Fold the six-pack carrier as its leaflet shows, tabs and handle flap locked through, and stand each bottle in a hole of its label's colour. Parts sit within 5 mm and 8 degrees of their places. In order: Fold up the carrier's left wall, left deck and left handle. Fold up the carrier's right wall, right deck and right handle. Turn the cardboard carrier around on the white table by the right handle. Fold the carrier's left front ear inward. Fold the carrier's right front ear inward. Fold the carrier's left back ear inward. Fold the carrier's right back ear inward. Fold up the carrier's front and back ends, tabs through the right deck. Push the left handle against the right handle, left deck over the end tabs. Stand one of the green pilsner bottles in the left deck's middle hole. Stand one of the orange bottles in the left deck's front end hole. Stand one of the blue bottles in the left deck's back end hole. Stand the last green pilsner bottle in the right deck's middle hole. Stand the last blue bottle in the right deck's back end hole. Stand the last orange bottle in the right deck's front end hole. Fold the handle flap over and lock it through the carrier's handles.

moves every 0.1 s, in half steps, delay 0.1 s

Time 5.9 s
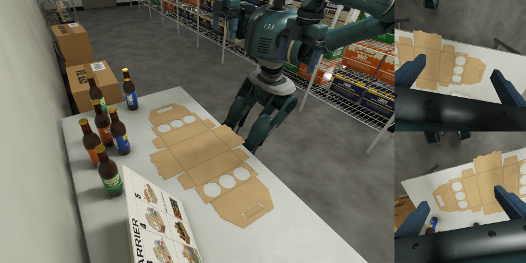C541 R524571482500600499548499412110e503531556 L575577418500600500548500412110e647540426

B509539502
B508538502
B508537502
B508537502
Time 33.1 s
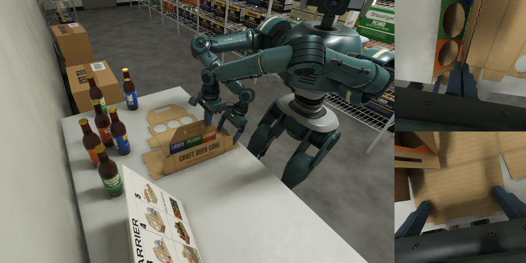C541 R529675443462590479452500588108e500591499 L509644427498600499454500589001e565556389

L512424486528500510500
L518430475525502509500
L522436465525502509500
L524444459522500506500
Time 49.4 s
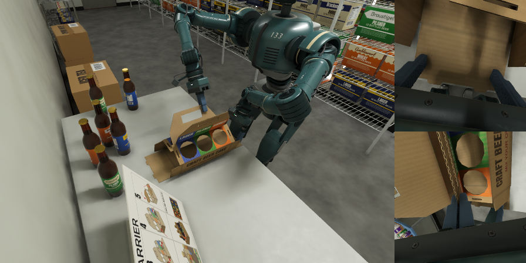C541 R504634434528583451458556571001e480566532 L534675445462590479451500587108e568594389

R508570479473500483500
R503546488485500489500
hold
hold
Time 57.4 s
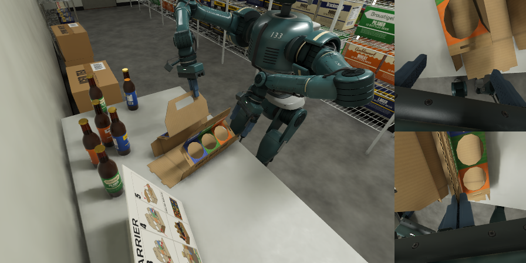C541 R494620444522595478433531567001e483558531 L541649429464593490477502597108e601571376

R486502513500462500500 L524494455501538497500e603518502
R487502514500464500500 L516492465501538497495e577526508
R490502517500464500500e500510496 L512492473499538498500e557520506
R493500518500462500500 L507490482500538500494
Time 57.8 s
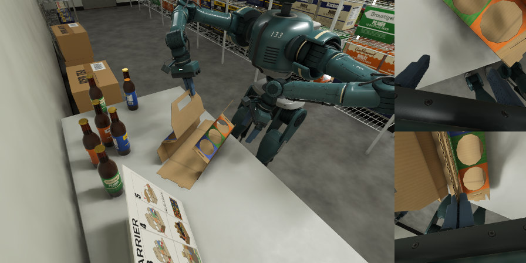C541 R491620447527595485416531545001e482561530 L546647418466594501505501600098e625576376

R494498518500462500500 L505488491500538500500
R498502520500464500500 L503490497502538499493
R499502522500464500500 L500488500503536501500
R501502523500464500500 L499488503501536502493
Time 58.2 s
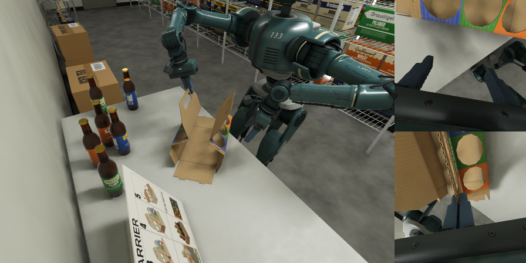C541 R490620451530595493407531520001e482563530 L548645416468594512534500594085e632578377

R506502525500464500500 L498490505501538502500
R509502527500462500500 L497494508503538501494
R513500529500464500500 L498502510503536501500
R518500532500464500500 L496514510502536504500
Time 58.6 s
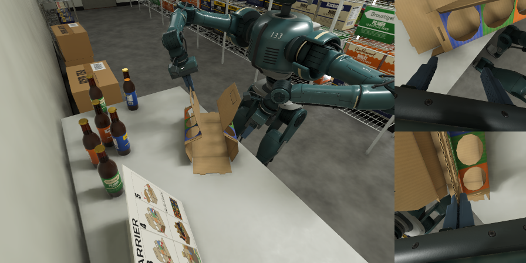C541 R491620457531595502405531492001e481564530 L547642417472593522559498581072e632578377

R520500533500464500500 L492536517502536506500
R523500534500462500500 L490560522502536506500e457504492
R526500537500462500500 L486582528504534505500e443508489
R524500536500466500500 L486590528502528506497e440516491
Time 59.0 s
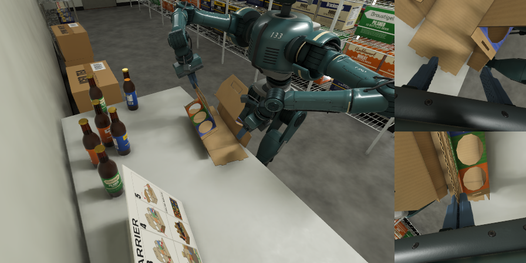C541 R495620464529595511411531466001e481564533 L546650421477592532579499561072e626578376

R514500522500480500500 L492558517502516504500
L498518505501506502500
hold
R502500499
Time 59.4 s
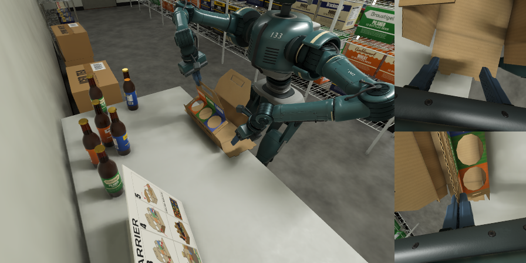C541 R499620469527595516418531452001e480563535 L544662425479591537587500549069e617581375

hold
hold
hold
B500503500
B500508500
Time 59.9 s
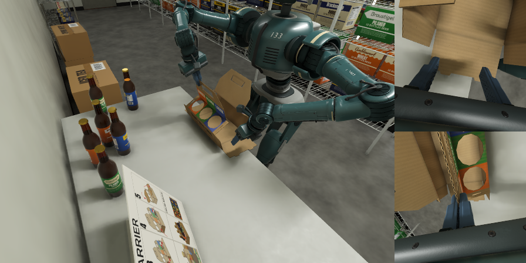C541 R499620469527595516418531452001e480563535 L544662425479591537587500549069e617581375

B501514500
B501520500
B502525500
B502528500
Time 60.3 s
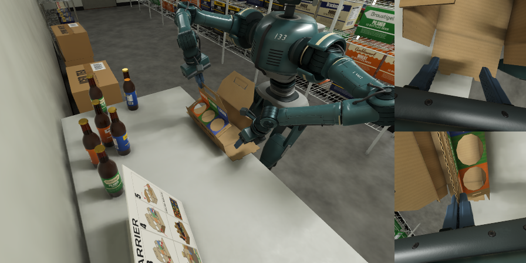C541 R502620463527595516418531452001e483563530 L547662418479591537587500549069e620581370

B502531500
L500502500 B502533500
B502535500
B502535500
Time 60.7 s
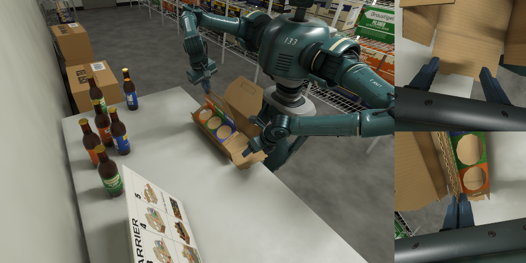C541 R508620450527595516418531452001e489563518 L554662406479591537587500549069e626581357

B502535499
B501533499
B501531500
B502527500
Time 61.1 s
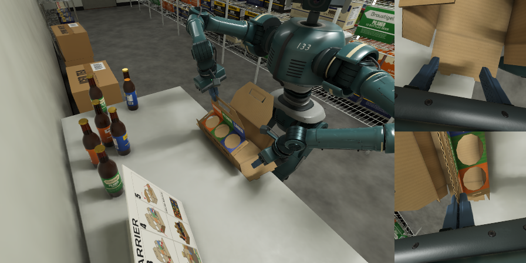C541 R516620437527595516418531452001e496563505 L561663393479591537587500549069e633581344

B502523500
B501518500
B500513500
B500507500
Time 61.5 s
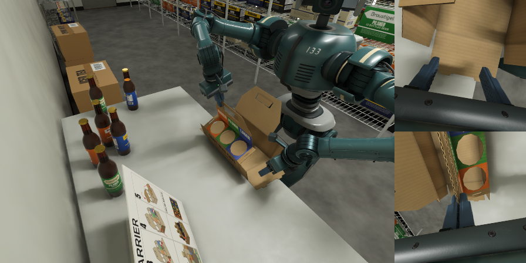C541 R520620428527595516418531452001e501563495 L565663384479591537587500549069e637581334

hold
hold
hold
hold
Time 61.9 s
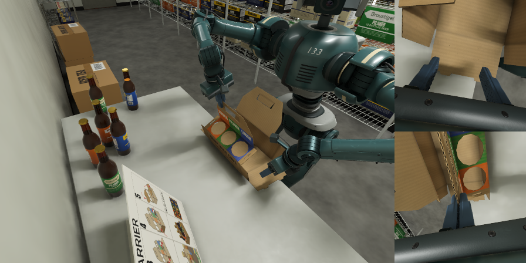C541 R520620428527595516418531452001e502563494 L565663383479591537587500549069e638581333

hold
R486500493 L504502494
R476500484 L509502490
R482500488 L508502492
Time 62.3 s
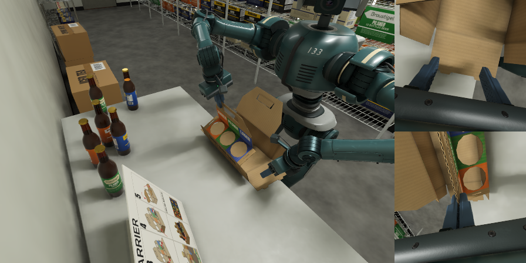C541 R518620427527595516418531452001e502564493 L566663382479591537587500549069e639581333

hold
hold
hold
hold
R499500498500500500521 L482528519
